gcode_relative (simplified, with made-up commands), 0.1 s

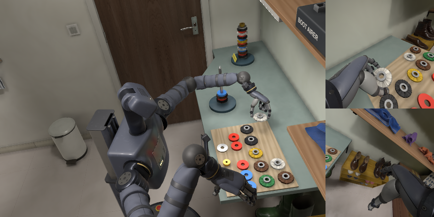R 460 -279 387, 0 0 -100, 100 0 0, 96, tips 15 -12 123, 21 106 124, 4 106 125, -13 107 122, -28 104 102. L 564 401 125, -7 -47 -88, -99 10 3, 45, tips 15 -5 125, 15 -86 126, 6 -44 64, -10 -41 57, -22 -41 52. Camera 511 -873 1256, -28 73 -62, 96 21 -18

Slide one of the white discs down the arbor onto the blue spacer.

T2 G91 G1 X-13.5 Y13.8 Z14.5 A0.1 B-0.2 C2.7 S30.8
